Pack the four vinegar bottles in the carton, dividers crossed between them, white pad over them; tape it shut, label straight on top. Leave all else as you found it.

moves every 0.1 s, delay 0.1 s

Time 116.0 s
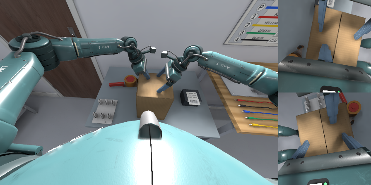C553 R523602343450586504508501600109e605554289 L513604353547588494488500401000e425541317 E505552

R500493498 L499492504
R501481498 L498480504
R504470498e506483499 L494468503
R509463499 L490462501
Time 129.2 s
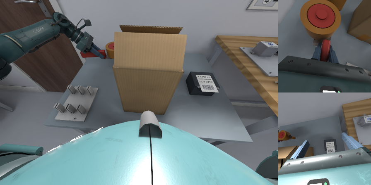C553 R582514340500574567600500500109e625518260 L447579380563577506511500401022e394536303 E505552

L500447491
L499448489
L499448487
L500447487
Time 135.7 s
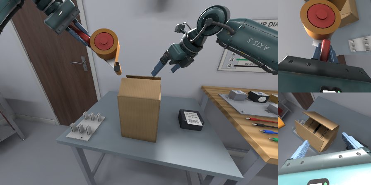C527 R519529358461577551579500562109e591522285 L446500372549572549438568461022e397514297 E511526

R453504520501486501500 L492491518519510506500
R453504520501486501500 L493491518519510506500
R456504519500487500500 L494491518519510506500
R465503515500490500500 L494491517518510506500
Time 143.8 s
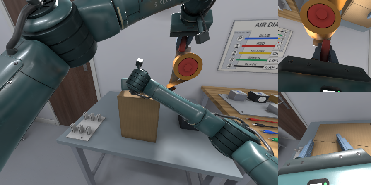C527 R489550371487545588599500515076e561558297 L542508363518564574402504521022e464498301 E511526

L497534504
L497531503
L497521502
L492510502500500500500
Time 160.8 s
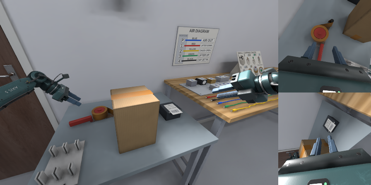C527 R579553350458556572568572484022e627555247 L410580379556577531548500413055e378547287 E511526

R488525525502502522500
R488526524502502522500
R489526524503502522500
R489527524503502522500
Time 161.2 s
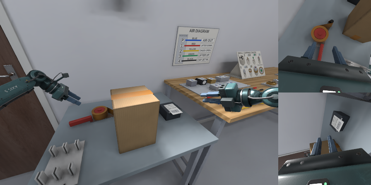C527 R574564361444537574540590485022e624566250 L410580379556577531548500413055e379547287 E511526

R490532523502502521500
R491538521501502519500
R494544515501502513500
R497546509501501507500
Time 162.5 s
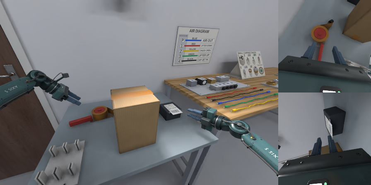C527 R569593371439518577512598486022e611589254 L410580379556577531548500413055e379547287 E511526

R490520507
R490517509
R489513511
R489507513
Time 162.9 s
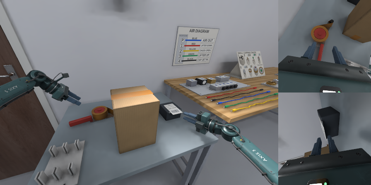C527 R564601375438517576511599487022e605593258 L410580379556577531548500413055e378547287 E511526

R489503513
R490500512
R491499510500500500478
R495499506
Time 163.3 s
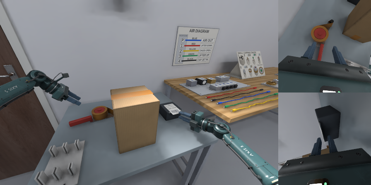C527 R560602380438517576511599487022e600593263 L410580379556577531548500413055e379547287 E511526

R499498503
R501498501
hold
hold
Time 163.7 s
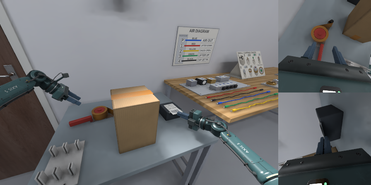C527 R559601382438517576510599487001e600592264 L410580379556577531548500413055e379547287 E511526

hold
R501494499 L508494497500500499460
R501485498 L517488494500499499460
R502477496 L528479491500498500460
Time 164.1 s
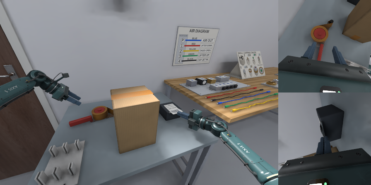C527 R559599381438517576510599487000e602591263 L413579378556577531549500413047e378546286 E511526

R502473495 L536474489501497500460
R502467494 L541471488501497499466
R501461493 L541472486500497499500e500491498
R500457493 L541471486500497499500
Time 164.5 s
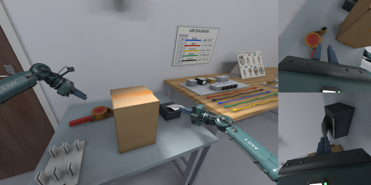C527 R560587379438518576511598487000e609584262 L428568373555576534552500415011e377544285 E511526

R498456493 L540471487501497499500
R494451493500500501500 L541471487501498499500
R490447494 L541472487500498499500
R488446495 L541472486500497499500
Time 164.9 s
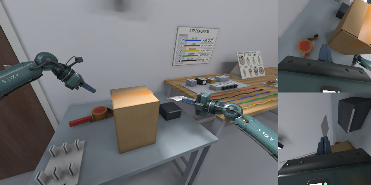C527 R558568376438518577511598486000e615573263 L445555367554575537556500417000e379540288 E511526

R487446494500499501500 L541471486500497499500
R483447492 L540471487501497499500e513485514
R478450490499500501500 L538473488501498499500e514482513
R469458486 L530479490500498499500e513487512
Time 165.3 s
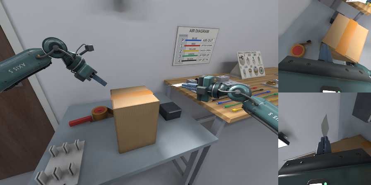C527 R552545373438518577510598486000e616560266 L462543361553575540559501420000e385534294 E511526

R461467482499500501500 L521486493e510492509
R454480479498500501500 L510493497
R450490478498500501500 L503498499
R449496477498500501500 L500500500
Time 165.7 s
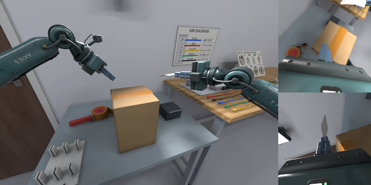C527 R535533365439519577510598484000e614553271 L470538359553575540561500420000e388531296 E511526

R449499477498500502500
R450500477498501502500
R450501477498501501500
R450500477498500501500
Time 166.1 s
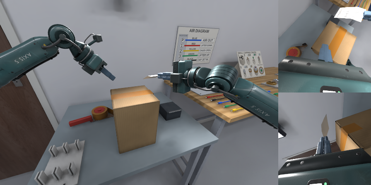C527 R514532355439520577508598481000e605555280 L470538359553575540560500420000e388531296 E511526

R452500478498500501500e470500522
R462500482e475496517
R474500487499500500500
R487500494
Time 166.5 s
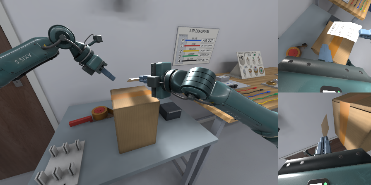C527 R496533346440520577507598479000e594555287 L470538359553575540560500420000e388532296 E511526

hold
R500501500
hold
R500501500 L501500500
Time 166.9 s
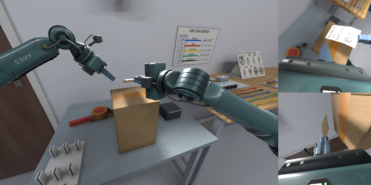C527 R494533345440521577507598479000e593555288 L470538359553575540560500420000e388532296 E511526

R500507500 L507504502
R500514500 L515508504
R500519499 L522513506
R500520499 L525514507
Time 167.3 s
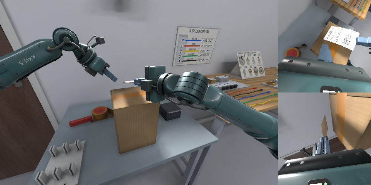C527 R494537345440521577507598479000e594559287 L474541360553575540560500420000e390532299 E511526

R500519499e503511496 L526515507
R500518499e503509496 L526515507
R500516499 L523514506
R501513499 L519514505
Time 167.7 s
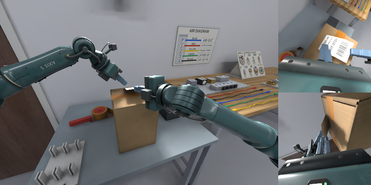C527 R493545344439521577507598479000e595564285 L485547363553575540560500420000e397532305 E511526

R501508499 L513514503
L508513502
L504512501
L502511501
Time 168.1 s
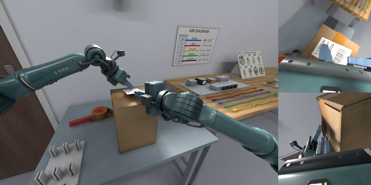C527 R494548344439521577507598479000e595566284 L490553364553575540560500420000e399534306 E511526

L501506501
hold
hold
R501500495500500500513 L499504505
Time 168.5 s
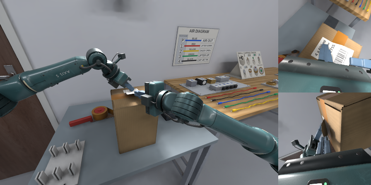C527 R494548344440521577507598479000e595566284 L491554364554574541560500420000e399534307 E511526

R504500489 L498504509
R507500486 L498503509
R509500488 L499503504
R512499488e513497492 L501503496
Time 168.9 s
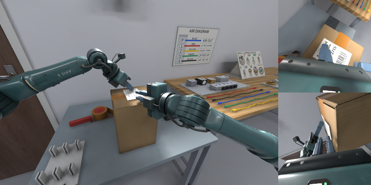C527 R496547339440521577507598479013e598567282 L490554366554574540560500420000e399535307 E511526

R516499488e517496489 L503503489
R524498490e523496483 L505503484
R531498493e527495477 L506503482
R534496496e529493474 L507503481
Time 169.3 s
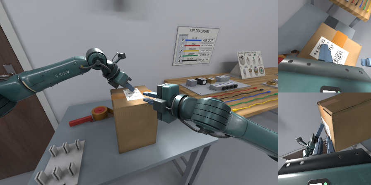C527 R506547335440521577507597479013e607565275 L492554361553574541561500421000e398534306 E511526

R535495500500500500540e528491473 L506503482
R539492507500500500540e526488472 L506503482
R543489514500500500540e525485471 L506503482
R544486519501500500538e522483473 L506503482
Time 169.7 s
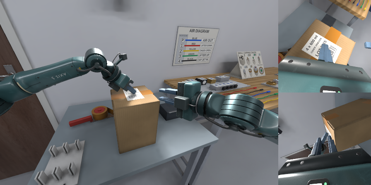C527 R523544337440521577507597478031e619560263 L494554355553574541561500421000e397534305 E511526

R542485520 L506503482
R534488517 L506503482499501500500
R524492512 L507503481
R512497506 L506503482
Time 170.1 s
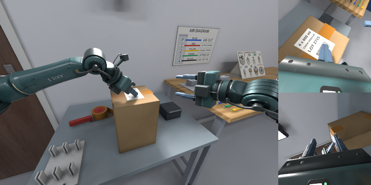C527 R537538345439521577507598479060e624554256 L496554348553574542561501421000e397533305 E511526

L505503485e500495499
R500500500500501500500 L501503497
L497503511
L493503522
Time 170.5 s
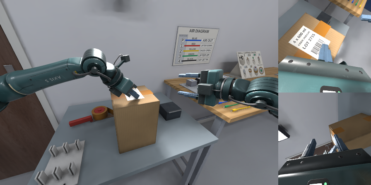C527 R538538345440521577507598479060e624554256 L496554347554574541560500420000e397532305 E511526

L491503526
L491503527
L491503528
L492503527
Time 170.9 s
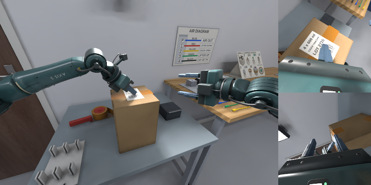C527 R538538345440521577507598479060e624554256 L493554357554574540560499420000e397534306 E511526

L492503526
L492503524
L493501521
L493494512
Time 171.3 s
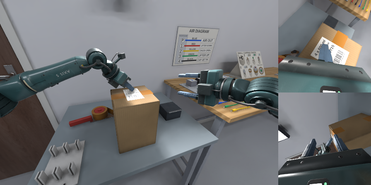C527 R538538345440521577507598479060e624554256 L490554366554574540560499420000e399535307 E511526

L492485502
L489474493
L486471487501500500540
L482472482500500500540
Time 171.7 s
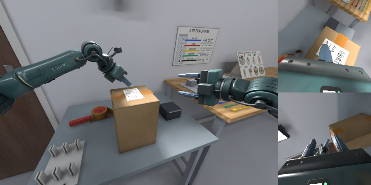C527 R538538345440521577507598479060e624554256 L485545364554574540560500420001e397532305 E511526

L478472477500500500540
L474474472500500500540e480491480
L471476468500500500540
L470479466499500500532
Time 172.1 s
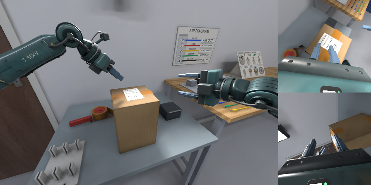C527 R538538345440521577507598479060e624554256 L475534353554574541560500420037e389529297 E511526

L471481468
L477484475
L485489482
L493495491
